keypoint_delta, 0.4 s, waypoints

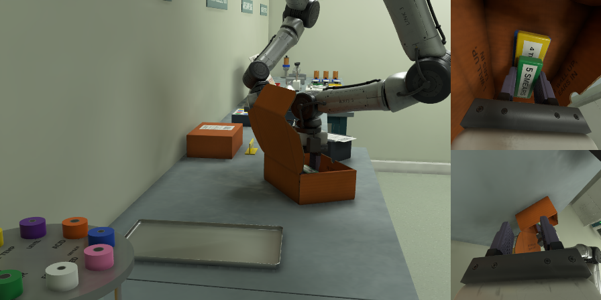R 138 301 1643, 23 81 -54, 97 -25 2, 50. L 217 377 1377, 0 100 0, 96 0 29, 33. Base. Camera 432, 0 23 97, 100 0 0

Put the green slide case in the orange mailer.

R500500500 L501505501516499505482500494 B500500500
